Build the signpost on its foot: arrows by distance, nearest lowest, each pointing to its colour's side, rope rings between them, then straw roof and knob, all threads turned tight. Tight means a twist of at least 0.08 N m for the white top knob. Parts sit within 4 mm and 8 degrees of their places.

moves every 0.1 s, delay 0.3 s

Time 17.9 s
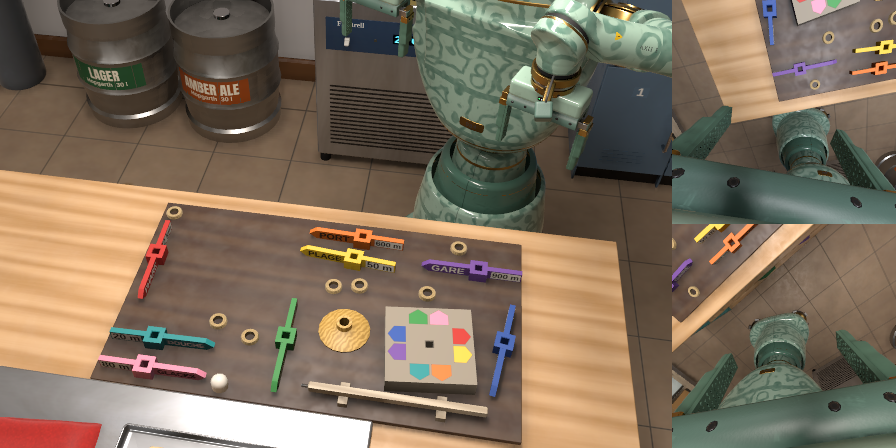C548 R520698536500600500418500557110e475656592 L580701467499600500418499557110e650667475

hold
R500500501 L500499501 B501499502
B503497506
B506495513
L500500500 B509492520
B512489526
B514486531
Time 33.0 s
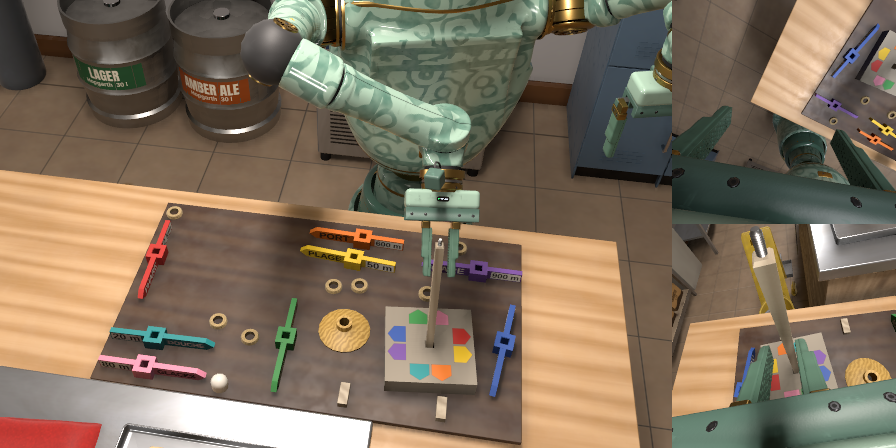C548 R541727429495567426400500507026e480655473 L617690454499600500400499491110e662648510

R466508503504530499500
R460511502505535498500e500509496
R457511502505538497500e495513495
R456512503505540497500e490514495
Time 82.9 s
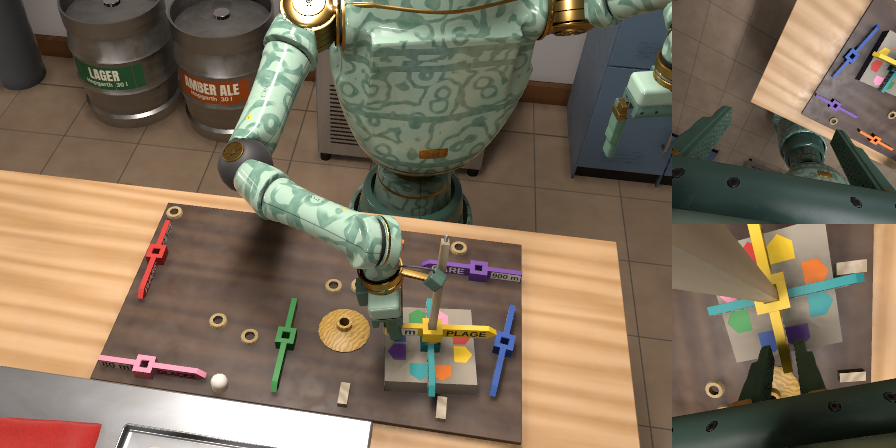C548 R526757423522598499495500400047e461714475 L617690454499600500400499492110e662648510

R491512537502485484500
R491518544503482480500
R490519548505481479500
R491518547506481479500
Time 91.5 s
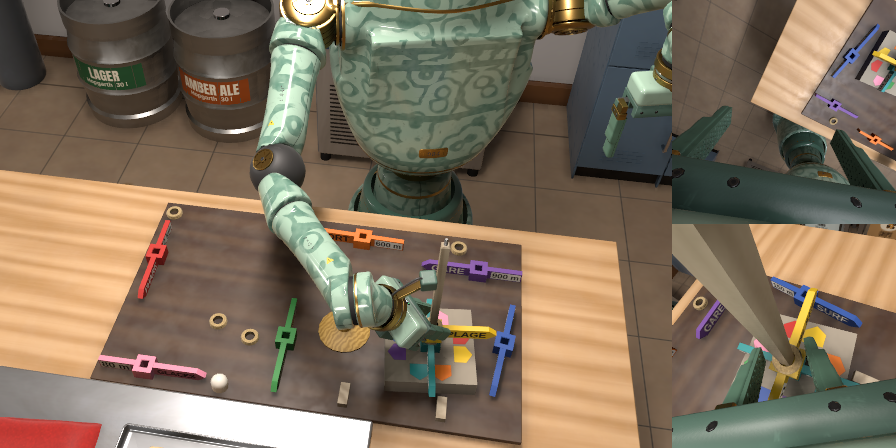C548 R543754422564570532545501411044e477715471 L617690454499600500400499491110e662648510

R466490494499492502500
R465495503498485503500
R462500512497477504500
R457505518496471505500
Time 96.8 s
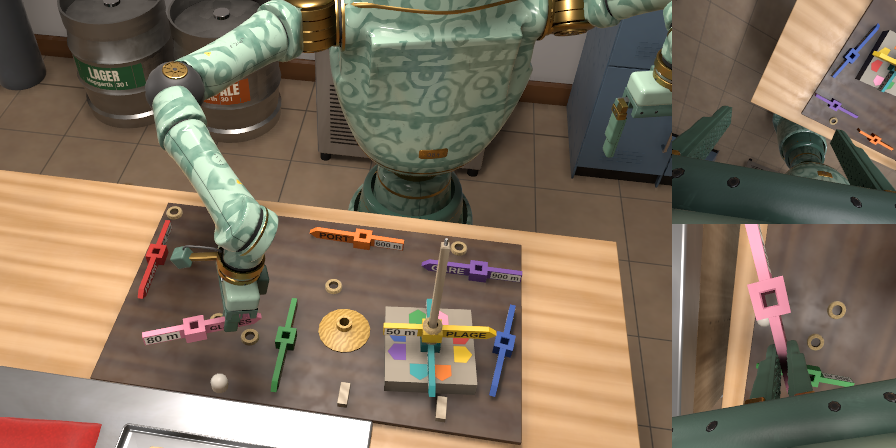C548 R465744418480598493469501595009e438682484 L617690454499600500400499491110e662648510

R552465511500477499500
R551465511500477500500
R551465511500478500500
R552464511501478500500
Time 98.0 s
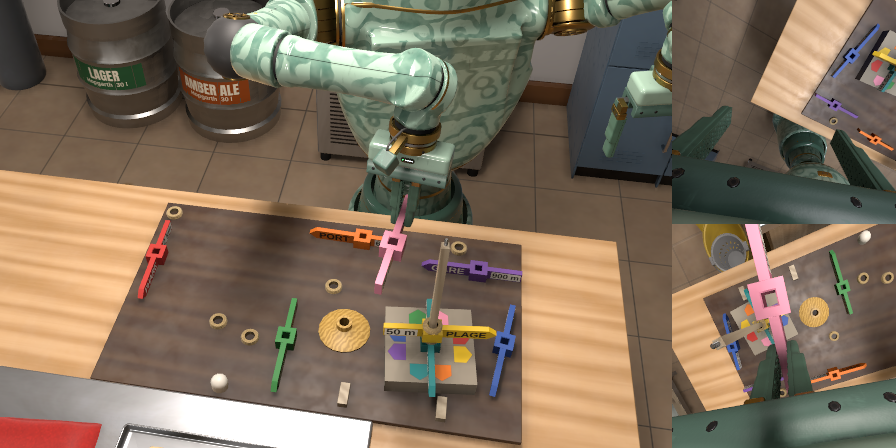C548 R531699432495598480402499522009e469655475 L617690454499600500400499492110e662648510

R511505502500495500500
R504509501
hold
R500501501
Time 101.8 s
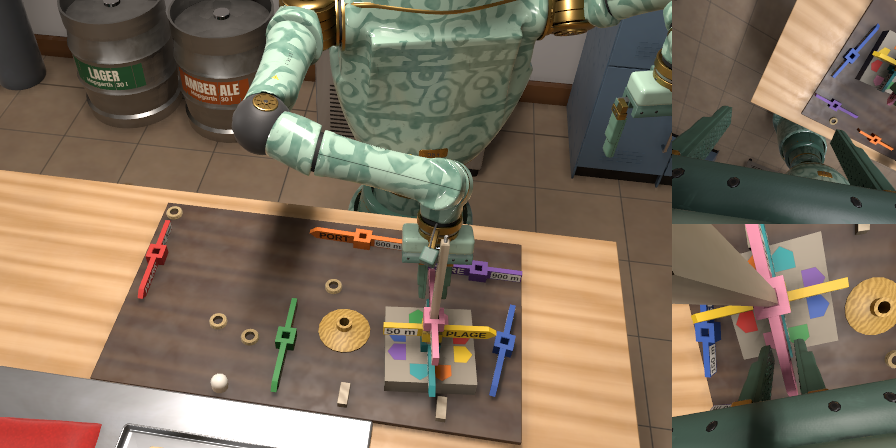C548 R542753435500598479400501506024e473686466 L617690454499600500400499492110e662648510

R481485509496496500500e476493507
R468498501494494500500
R457508495491492500500
R450513492490490500500
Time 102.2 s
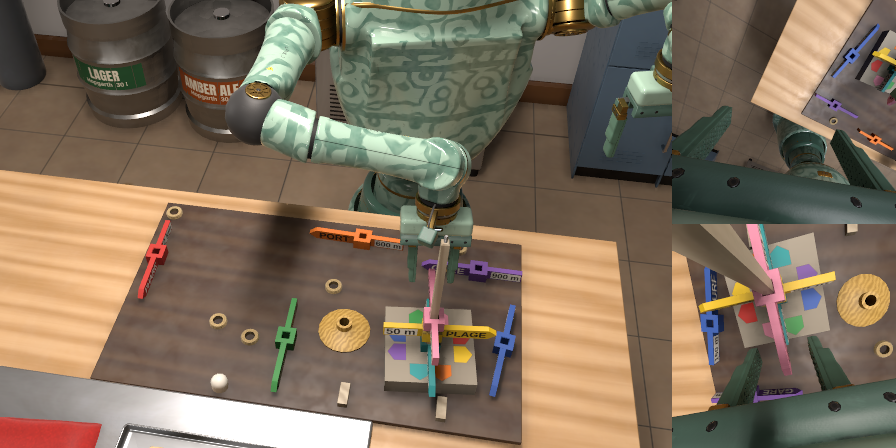C548 R540745440500597477400501504052e467681468 L617690454499600500400499491110e662648510

R447515491489490500500
R446515491489490499500
R446515492489490498500
R447514492489490498500
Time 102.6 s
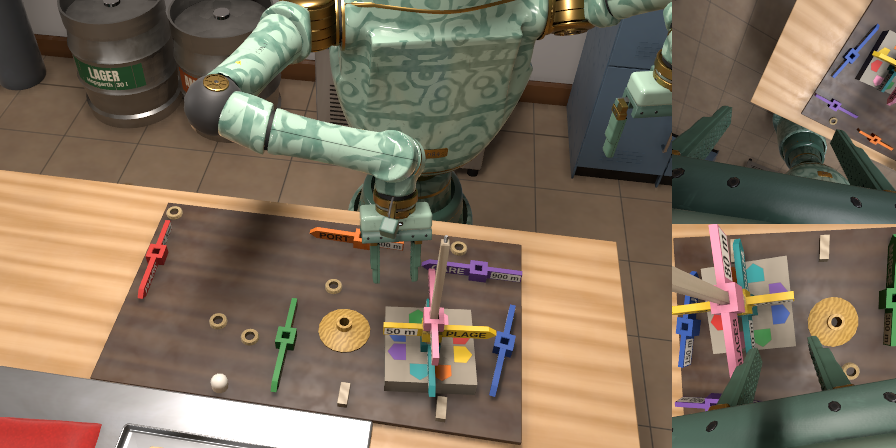C548 R521749437505593464400501491052e446684478 L617690454499600500400499492110e662648510

R447515491489490498500
R447515491489490497500
R447514492489490497500
R449513492489491496500
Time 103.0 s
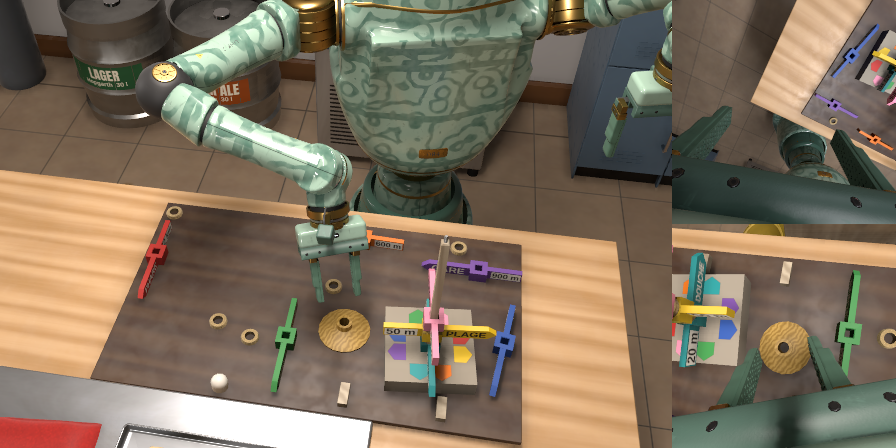C548 R497755434514586450403501475052e426690497 L617690454499600500400499492110e662648510

R455512493490492496500
R464509494492493497500
R475506496495495498500
R485503498497497499500
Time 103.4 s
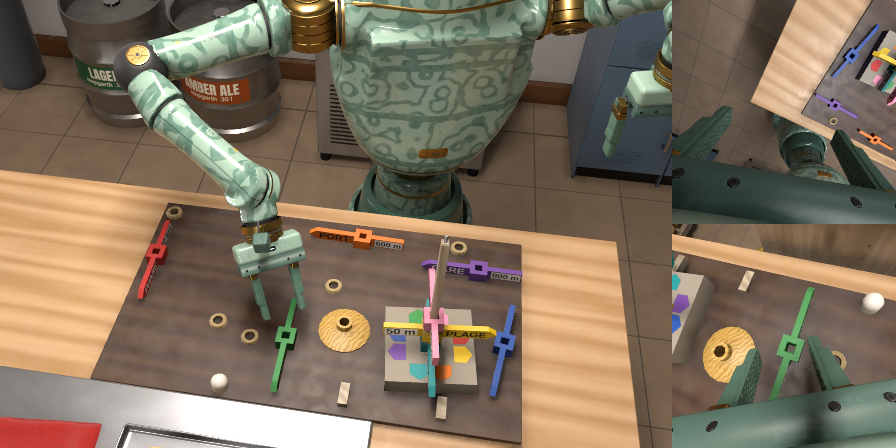C548 R477761430524577441407501463052e417693513 L617690454499600499400499491110e662648510

R493501499498499499500
hold
R500499500500500500500
hold
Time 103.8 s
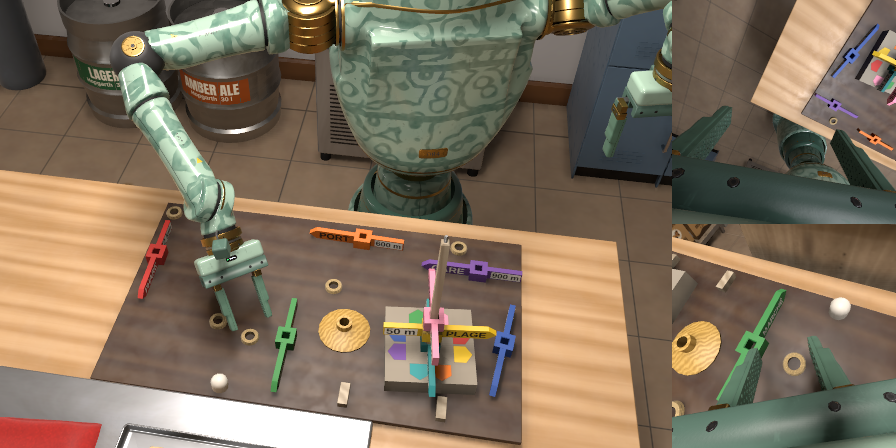C548 R466764429532571437410501456052e415693520 L617690454499600500400499491110e662648510

hold
R500506500
R500513500
R500520500
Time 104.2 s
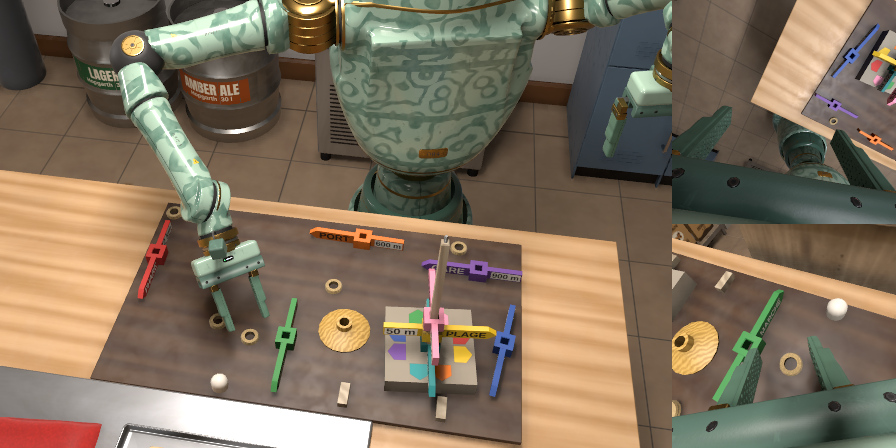C548 R465764428532570437410501455052e415693520 L617690454499600500400499492110e662648510

R500522500
R500518500500499500500
R500512501
R500506501
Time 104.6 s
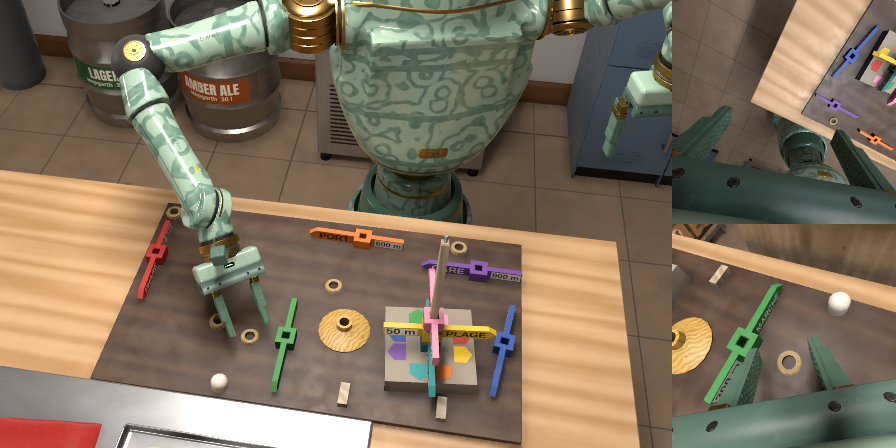C548 R465771428532570437410501455052e416695517 L617690454499600499400499492110e662648510

hold
R500499500
hold
hold
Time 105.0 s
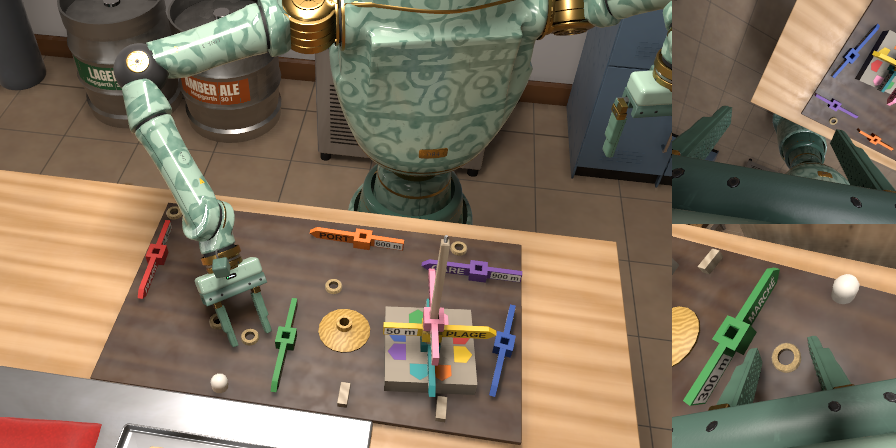C548 R465776428533570437411501455052e417697516 L617690454499600499400499492110e662648510

hold
R500499501500500500471
hold
R500500500
R500500500
R500496500
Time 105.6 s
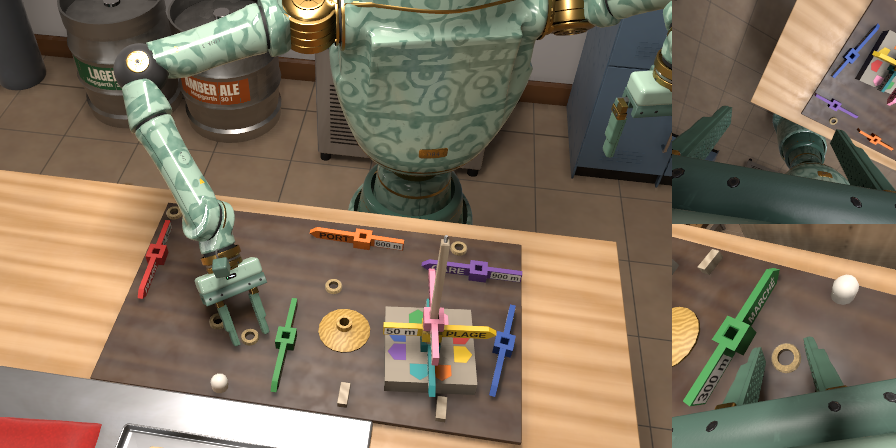C548 R465776428533570437411501455032e416696516 L617690454499600500400499491110e662648510

R500489500
R503477500
R508464500500499500500
R517455499500497500500
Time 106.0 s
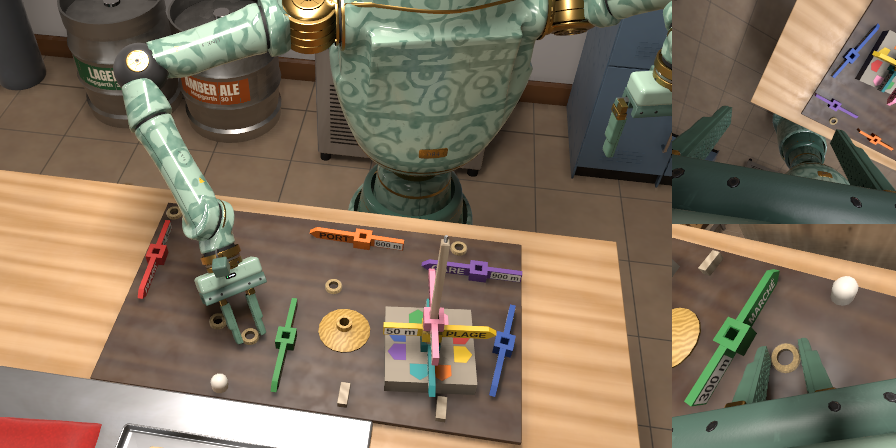C548 R465774428533570437411501455032e416696516 L617690454499600500400499491110e662648510

R529452498500495500500
R537452497500495500500
R540452496500494500500e504487486
R541452496500494500500
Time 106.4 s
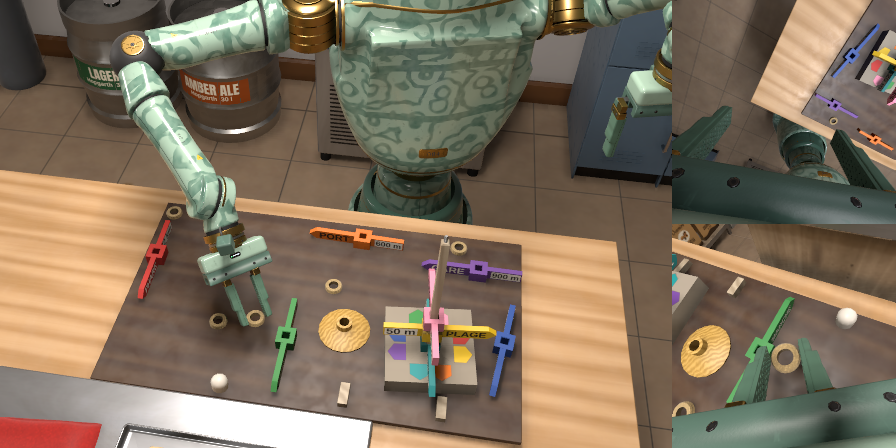C548 R470758428534570438412501452032e415692519 L617690454499600500400499491110e662648510

R541453497500494500500
R542454497500494500500
R543454496499494500500
R544456495499495500500
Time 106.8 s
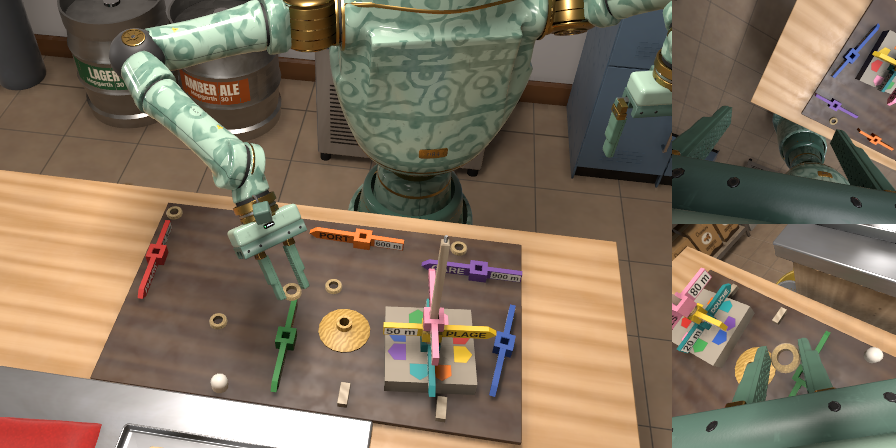C548 R487737426539571441416500445032e417688513 L617690454499600500400499491110e662648510

R545457495500496500500e524476469
R547459495500496500500e526475470
R548461496500497499500e530476470
R549463496500498499500e535475472
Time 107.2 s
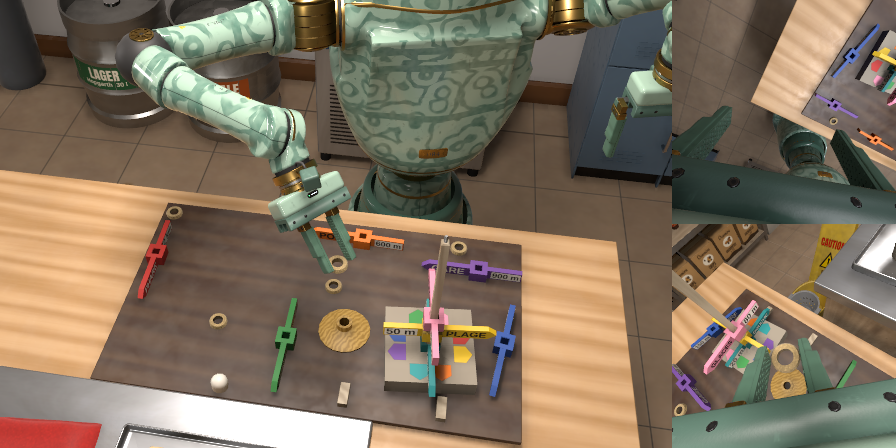C548 R506718424543571444421500439032e423681502 L617690454499600500400499491110e662648510

R550463495499498500500
R546469495499498500500
R539477496499498499500
R527490498
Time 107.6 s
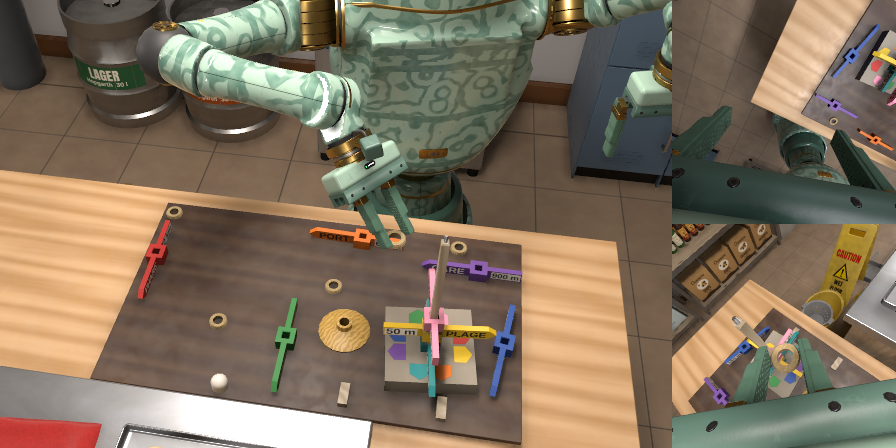C548 R527702422546571447424500435032e437669489 L617690454500600500400499492110e662648510

R514503499
R505508499500499500500
R501505500
R500501501500500500500
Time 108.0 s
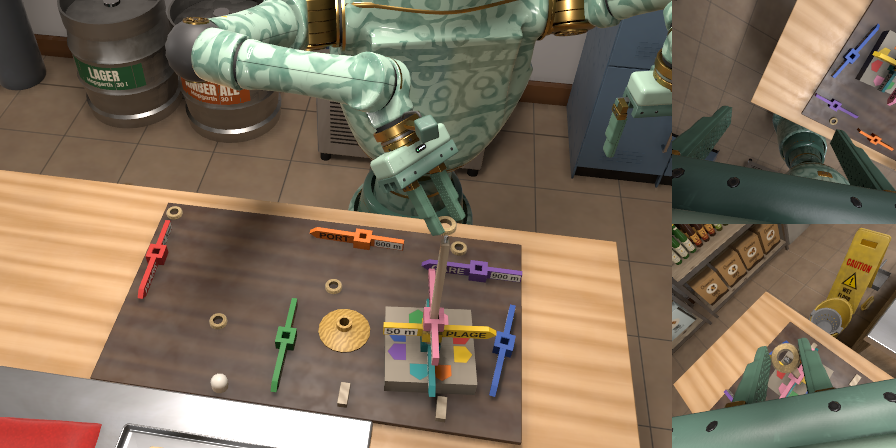C548 R543695420547571447425500434032e451663480 L617690454499600499400499492110e662648510

hold
hold
R499503500
R498506500
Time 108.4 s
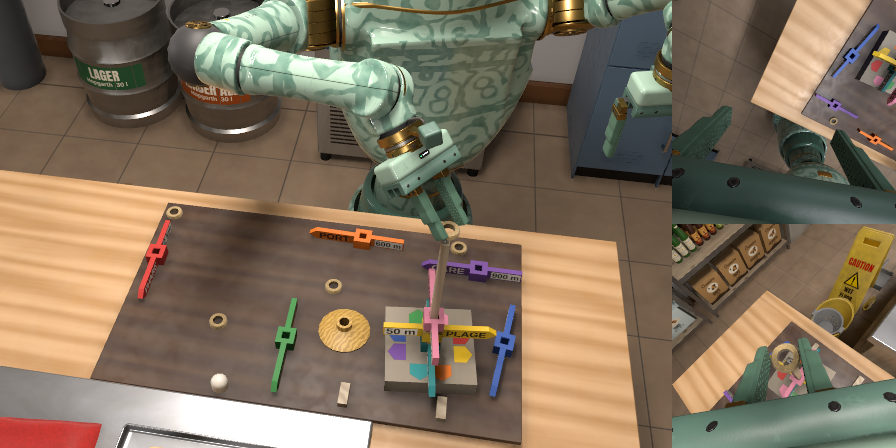C548 R543696420547571447425500433032e451663480 L617690454499600500400499492110e662648510

R498508501
R499510501
R500511501
R500512501
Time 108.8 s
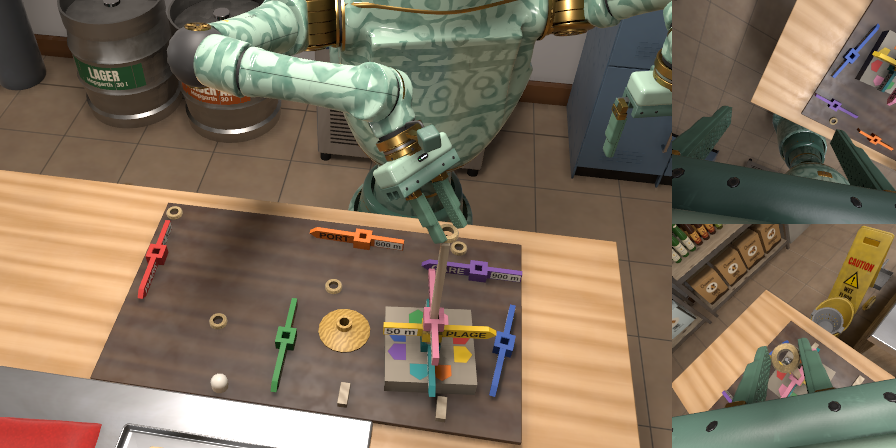C548 R543698420547571447425500433032e450664480 L617690454499600500400499491110e662648510

R500515501
R500520501
R500529501
R500535500
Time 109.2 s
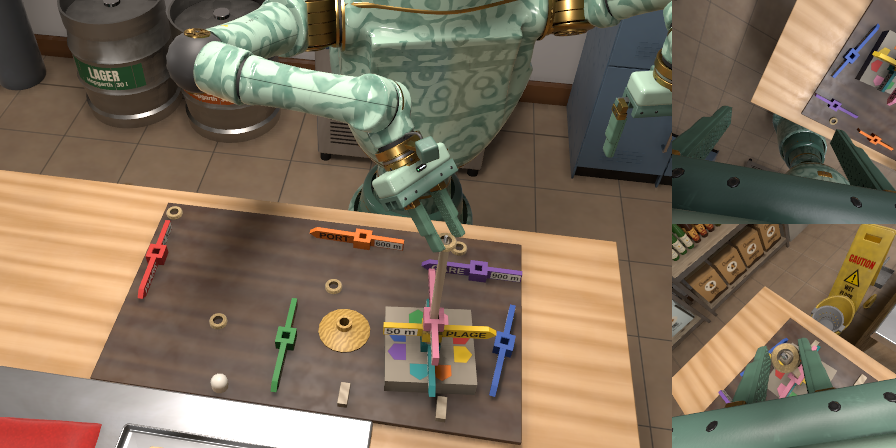C548 R543705420547571447425500433032e450667479 L617690454499600500400499491110e662648510

R500538500
R500539501
R500539501
R500538501
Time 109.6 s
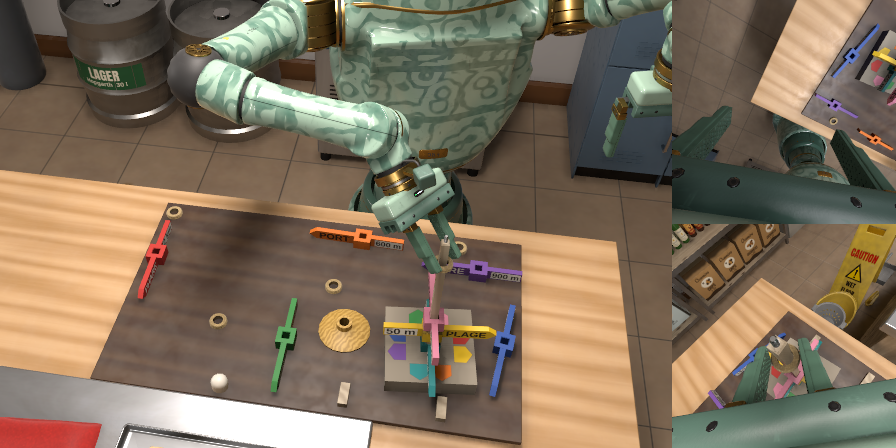C548 R543717420547571447425500433032e449672478 L617690454499600500400499491110e662648510

R499538501
R500536501
R500527501
R500518501
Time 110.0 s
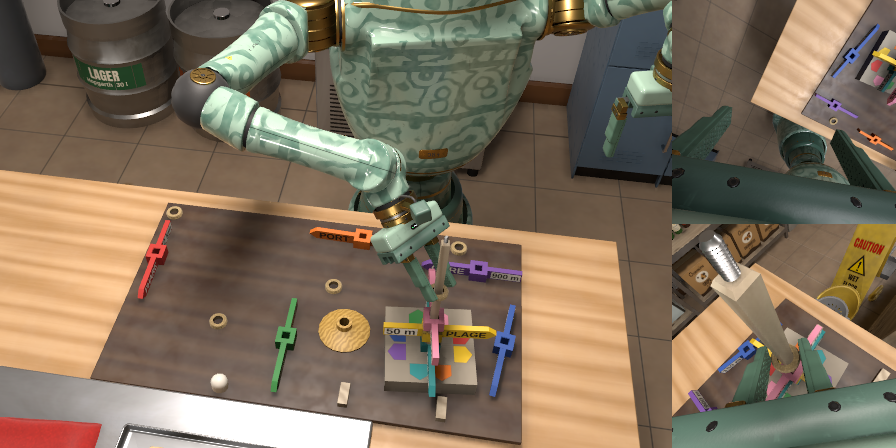C548 R543736420547571447425500433032e450684476 L617690454499600499400499492110e662648510

R500512501
R500508500
hold
R500501501500500500512
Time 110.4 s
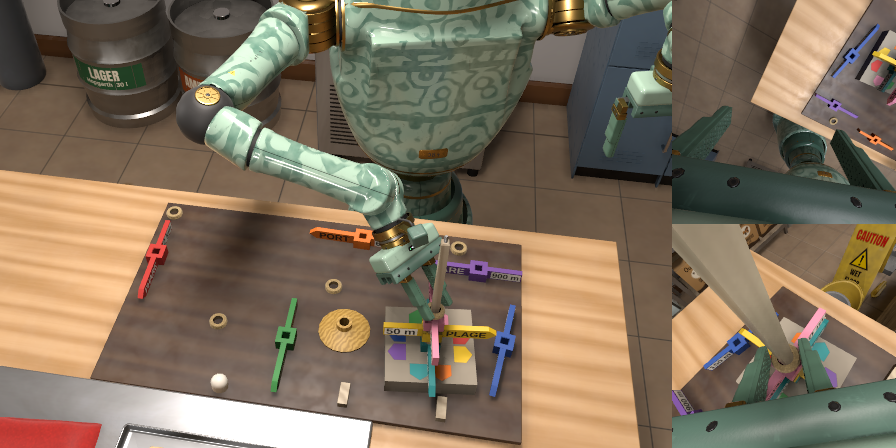C548 R543745420547571447425501433032e450689475 L617690454499600499400499492110e662648510

hold
hold
hold
hold
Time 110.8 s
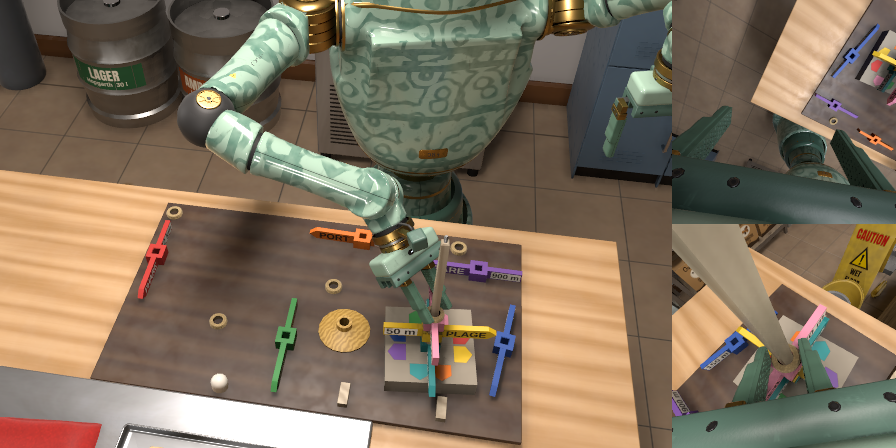C548 R543747420547571447425501434044e451690475 L617690454499600499400499492110e662648510

hold
R496496505 L497504499499501500460
R491493510 L494511497498502500460
R483489517 L488521495496503500460
R476487524501500501500 L483531493495505500464
R468489525505500505500 L478541490493507499500
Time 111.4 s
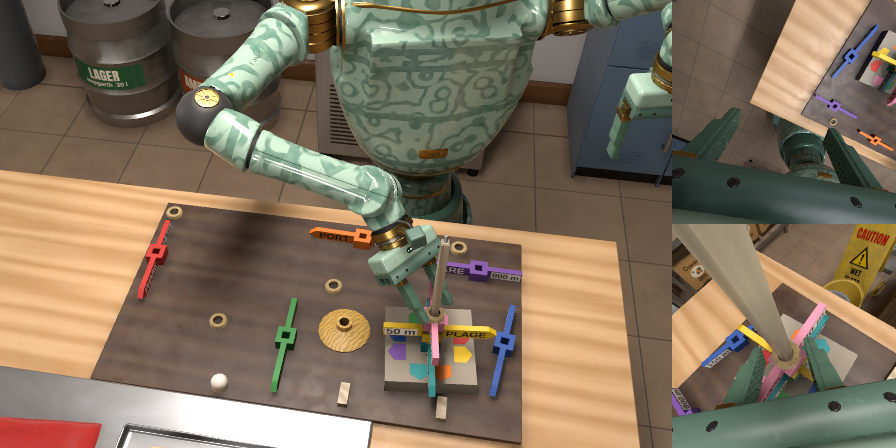C548 R542746422547571447425500433044e450690475 L616691454499600499400499493077e662649510

R462494524510500509500 L474546488492508500500
R456499522514500512500 L473549487492508501500
R452502521516500514500 L473549486491508501500
R457502518515500513500 L472549487491508501500
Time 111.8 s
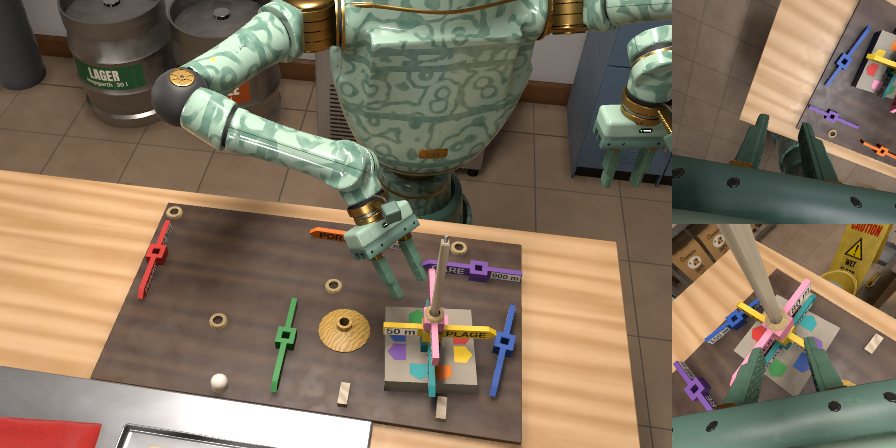C548 R530741431544575451425500434044e440686482 L608706450500600490400500501034e662655505

R465501515513500511500 L472549487491508501500
R476501510509500508500 L473549487491509501500
R485501506506500505500 L473549487491509502500
R493500503e499494502 L472549487492508502500
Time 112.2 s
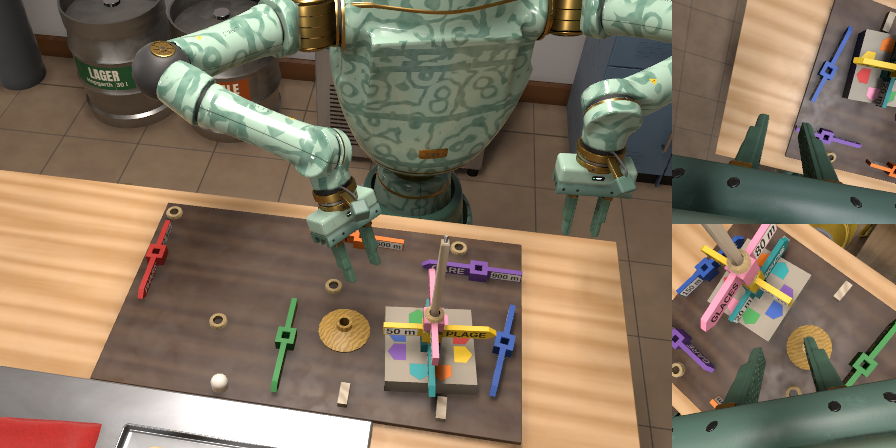C548 R512742439529590468425500434044e433678490 L596728444497598479401500512034e659667496

L473548488492508502500
L476543489492507502500
L480536491493506502500
R500499501 L486525494495504501500
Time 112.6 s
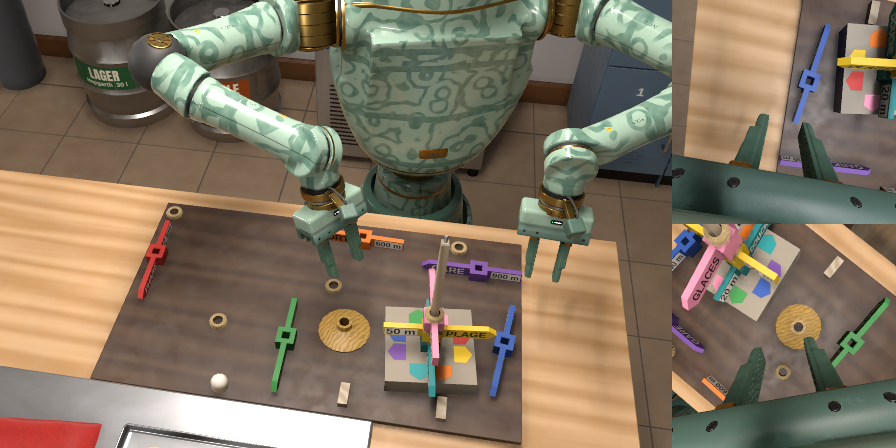C548 R506742442523594474425501434044e431676492 L584749438492594468403500525034e653681489

L492515496497503501500
L496506498
hold
hold
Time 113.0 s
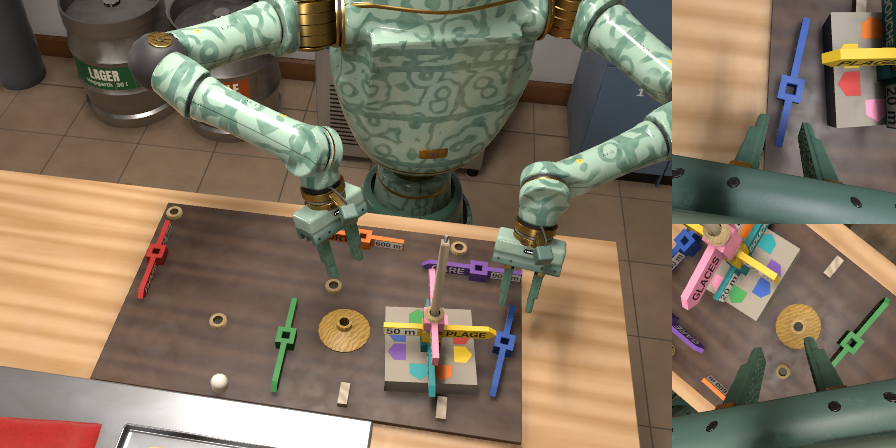C548 R506742442523594475425500434044e432676492 L577763435487591462405500532034e648693485

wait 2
L501506499499499500500
L500513499
L500520499
L500523500
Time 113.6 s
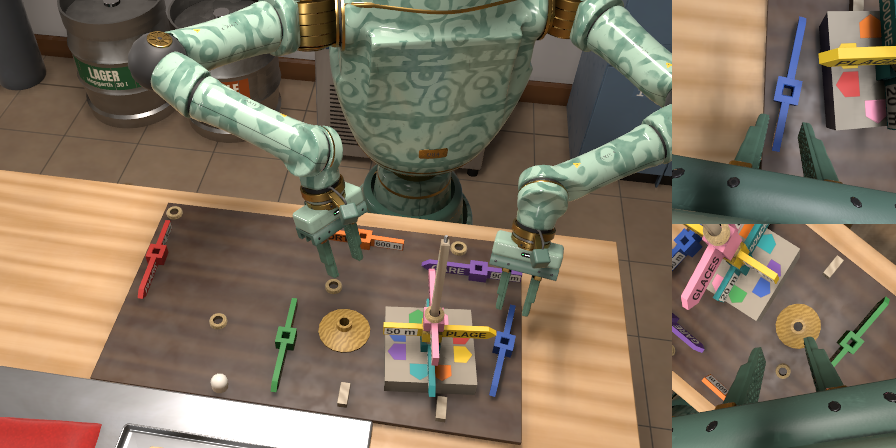C548 R506742442523594475425500434044e431676492 L576764434486591461406500533034e647694485

L500518500
L500512500
L500506501
hold
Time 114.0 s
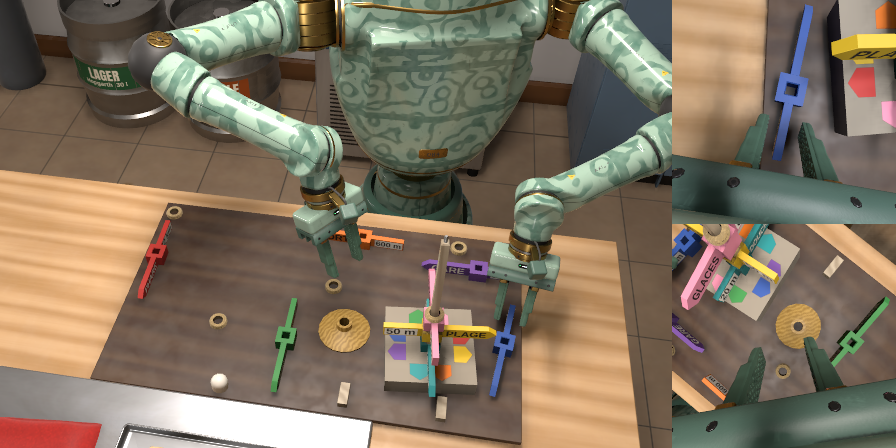C548 R506742442523594475425501434044e431676492 L576773434486591460405500532034e646701485

hold
hold
hold
hold
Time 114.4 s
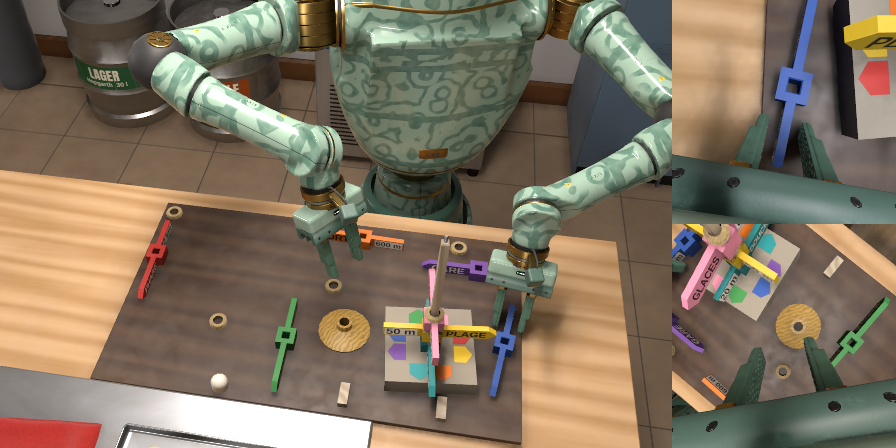C548 R506742442523594475425501434044e431676492 L576775434486591460405500532034e646702485

L500498500
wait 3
L500500501500500501466
hold
hold
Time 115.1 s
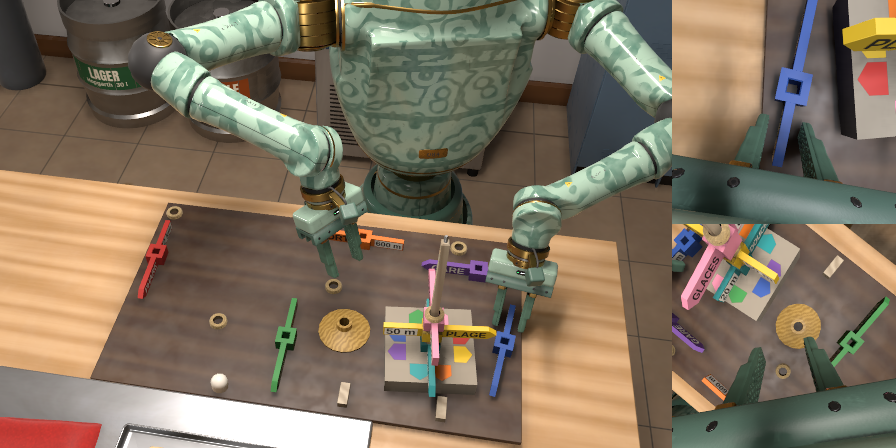C548 R506742442523594475425501434044e431676492 L576775433486591460405500532034e646702485

hold
L504498499
L509495497
L514487495
L518476494e513481505
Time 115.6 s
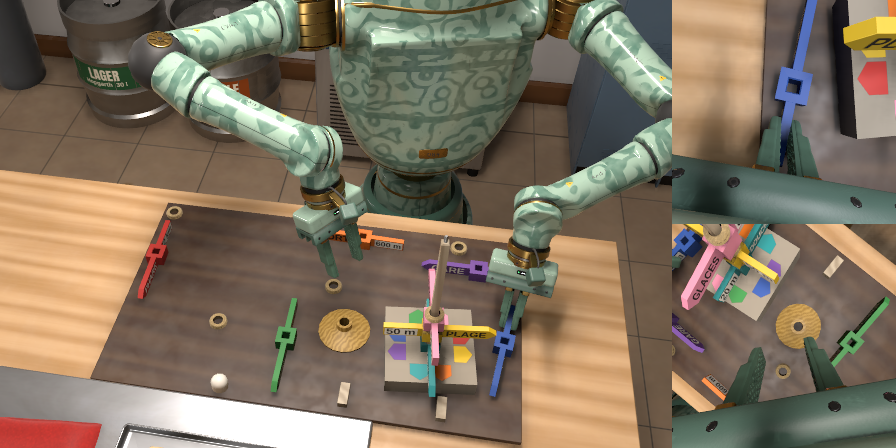C548 R506742442523594475425501434044e431676492 L576775434485591460405499532009e646702485

L516465493500502499500
L508456490500507499500
L499450487500512500500
L491445484500516500500
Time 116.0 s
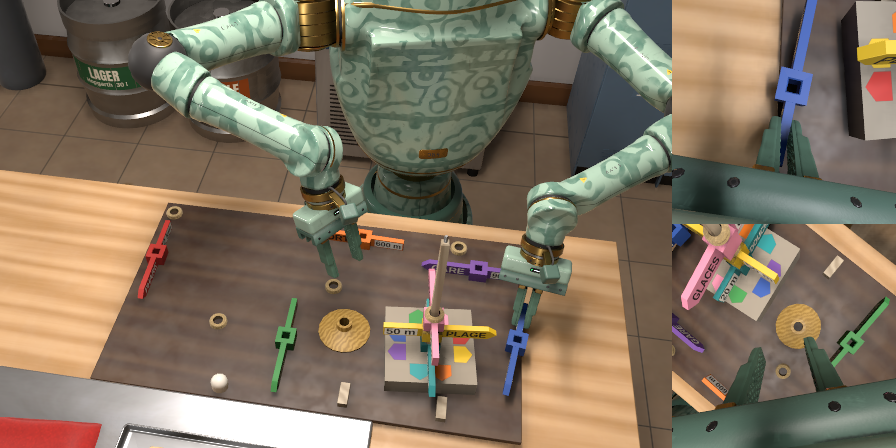C548 R506742442523594475425501434044e431676492 L582769431485591460405499532009e650697487

L487443483500519500500
L486443482500520500500
L486443483500520500500
L486443483500519500500
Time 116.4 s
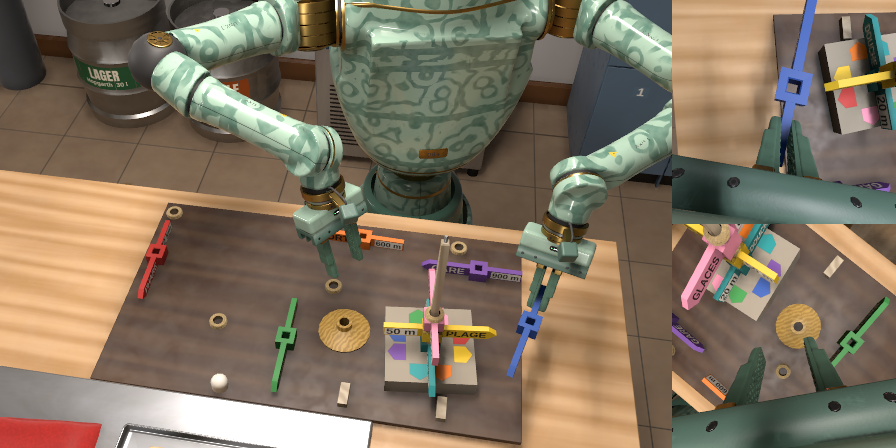C548 R506742442523594475425500434044e431676492 L582748426480591463412500548009e652686487

L485443483500520500500
L484443484500521500500
L481444487500523500500
L476445491499526500500
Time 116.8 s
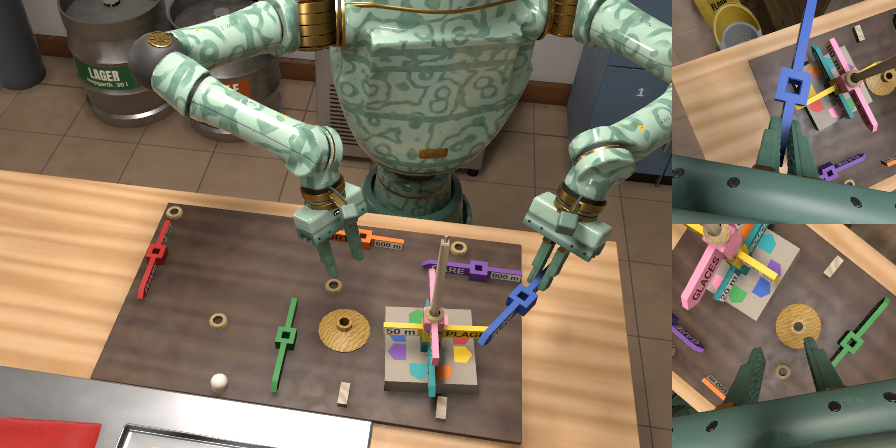C548 R506742442523594475425500434044e432675492 L576723419470591471430500571009e645678484

L470455499499528500500
L464470510500529500500
L465485515500527500500
L471497515499522500500e472504498
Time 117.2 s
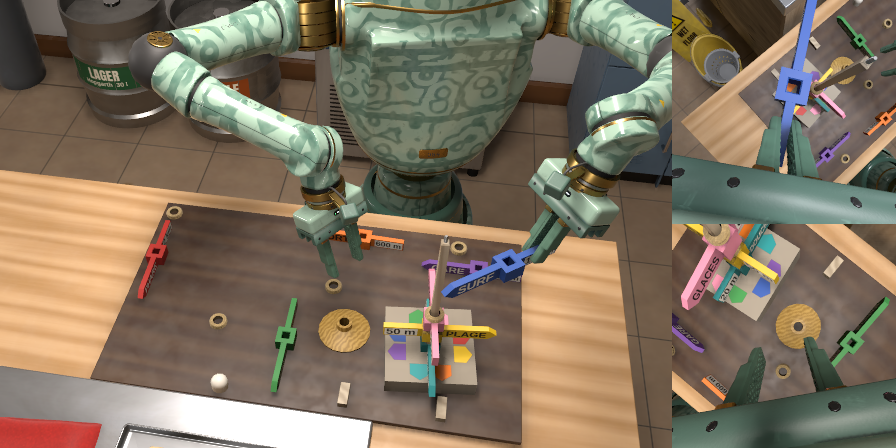C548 R506742442523594475425500434044e432675492 L566696413461591486465500594009e623668479

L481506511499514500500e483511495
L491512506500507500500
L497511502
L500506501
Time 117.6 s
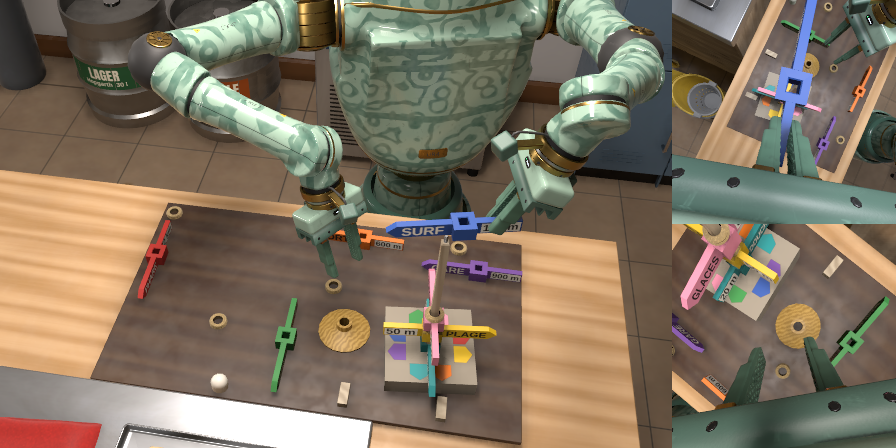C548 R506742442523594475425501434044e432675492 L552692419458591500501500600009e609668478

hold
hold
hold
L500501501500501501500
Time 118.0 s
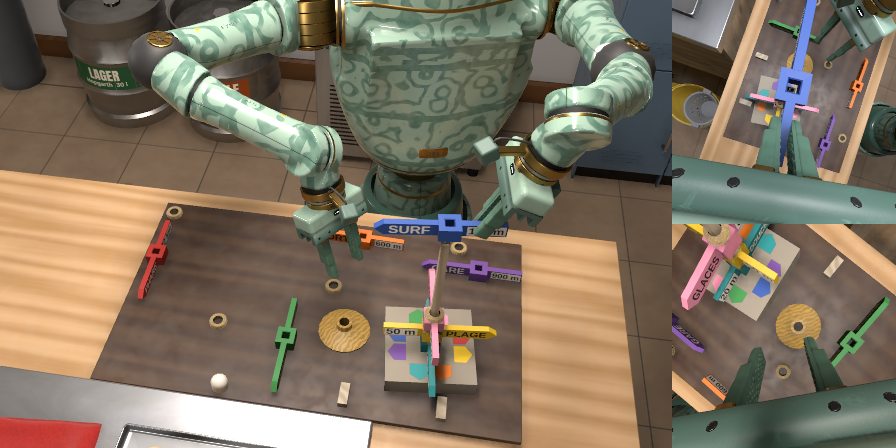C548 R506742442523594475425501434044e432675492 L550695420458591502505500600009e610671477

L499504501
L499508501
L499509502
L500510502
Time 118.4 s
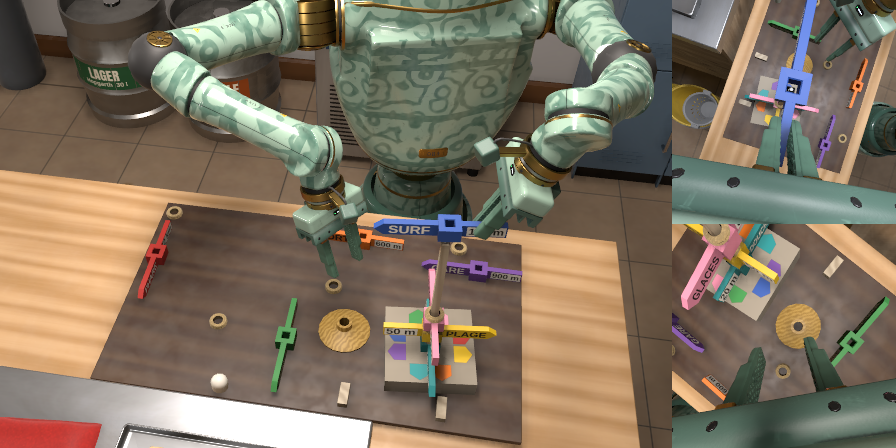C548 R506742442523594475425501434044e432675492 L550696420458591502506500600009e610672477

L501511501
L500513501
L499515501
L500523501
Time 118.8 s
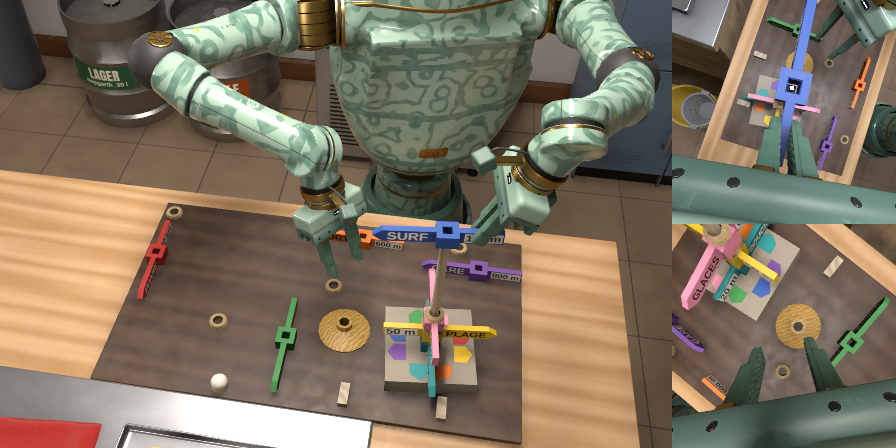C548 R506742442523594475425501434044e432675492 L550700421458591502506500600009e612674476

L500532501
L501537500
L500538501
L500539501
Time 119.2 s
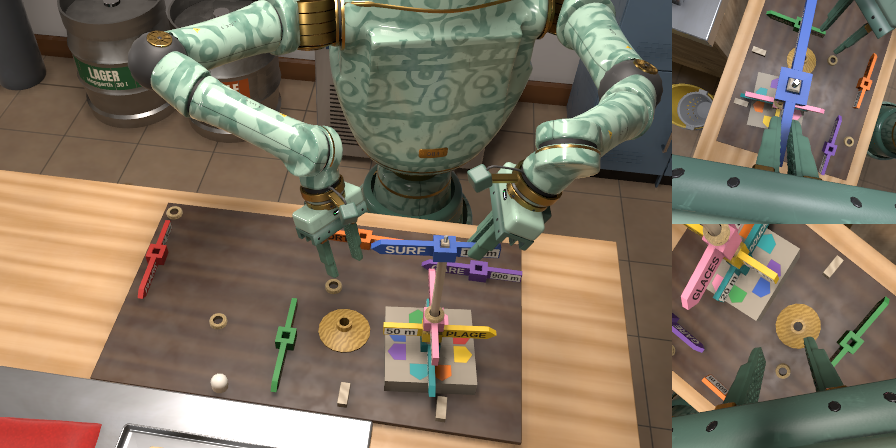C548 R506742442523594475425501434044e432675492 L550709421458591502505500600009e614679476

L500539501500501500500
L500538501
L500536502
L500528502
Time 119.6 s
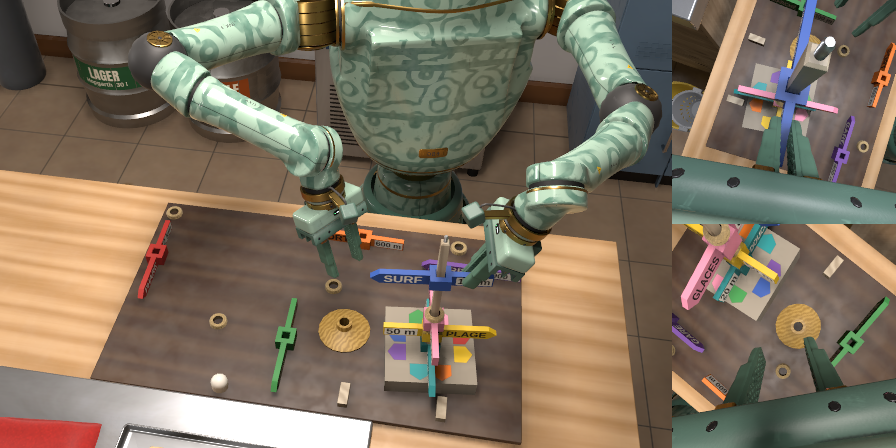C548 R506742442523594475425501434044e432675492 L550726420458591502506500600009e617690475

L500519501
L500512500
L500508500
L500503501
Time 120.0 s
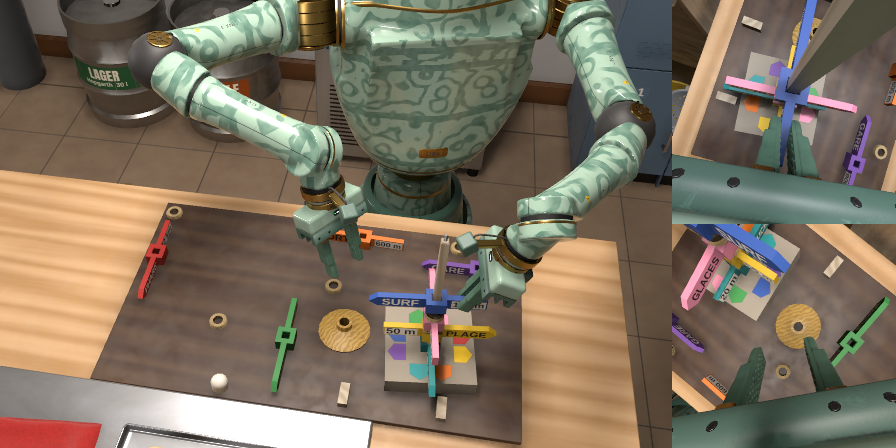C548 R506742442523594475425501434044e432675492 L550741421458591503506500600009e618700476

L500501501500500500515
hold
hold
hold
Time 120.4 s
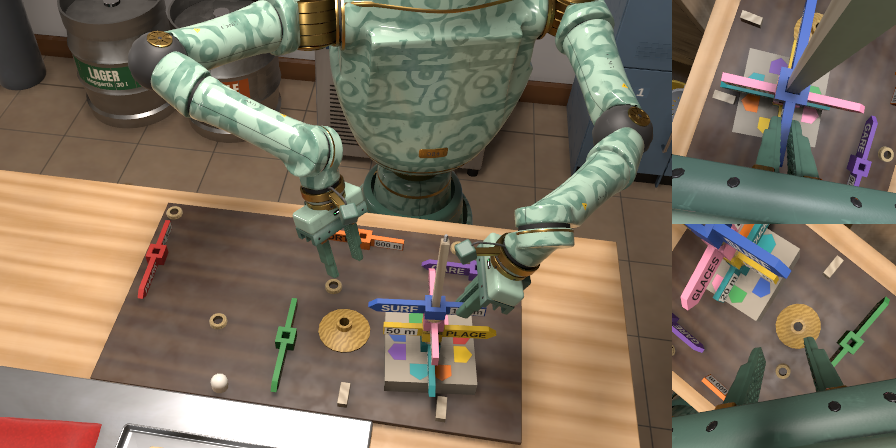C548 R506742442523594475425501434044e432675492 L550744421458591502506500600009e617701476

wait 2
R499503503498499499508 L503493501
R498508505496497497500 L507487501
R497515510494495494500 L514478503e516486500
R496522515492492492500 L521473507
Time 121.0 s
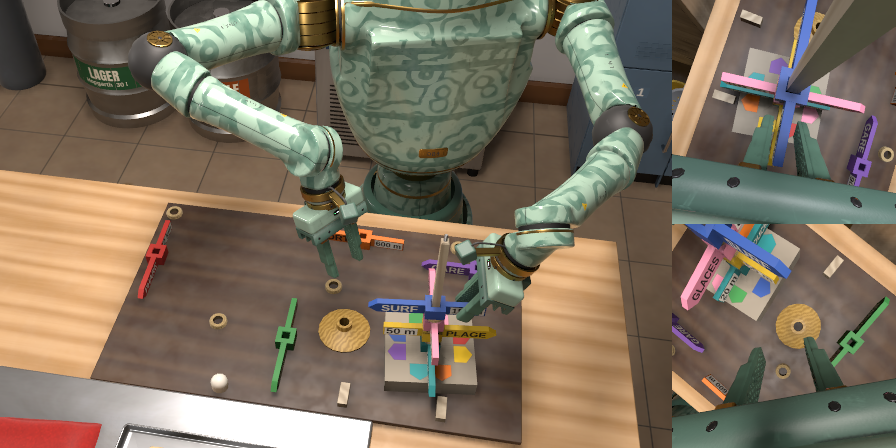C548 R506742442523594474425500433044e432675492 L550744421458591503506500600024e617701476

R495529521489490488500 L528478520500500498500
R494532524487489485500 L532488534500500497500
R494529523489489486500 L534495543500500497500
R496524519491491489500 L535499546500500497500
